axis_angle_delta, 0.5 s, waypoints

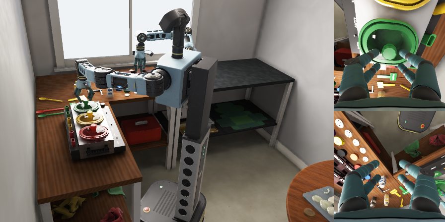R 418 -282 279, 0 0 -100, -21 98 0, 40, tips 19 -28 131, 19 28 131, -19 28 131, -19 -28 131. L 607 85 162, 0 0 -100, 60 80 0, 41, tips 18 28 131, 19 -28 131, -19 -28 131, -19 28 131. Base. Camera -447 1372 1013, 32 -81 -49, -92 -40 6

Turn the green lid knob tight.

right position: 0.0 0.0 0.0; gripper: 4.0; thumb: 0.0 0.0 0.0; index: 0.0 0.0 0.0; middle: 0.0 0.0 0.0; ring: 0.0 0.0 0.0
left position: 0.3 0.4 0.0; rotation: -0.01 0.00 1.00 16.4; gripper: 4.0; thumb: 0.0 0.0 0.0; index: 0.0 0.0 0.0; middle: 0.0 0.0 0.0; ring: 0.0 0.0 0.0
